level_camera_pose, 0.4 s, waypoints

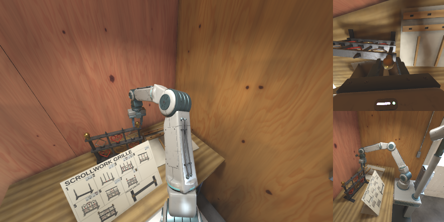R -206 501 615, -9 99 -5, 87 11 48, 43. Base. Camera 790, 0 54 84, 100 0 0
R449625404491599495587511548043 B500500500

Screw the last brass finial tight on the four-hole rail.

R448625404500600499583501555043
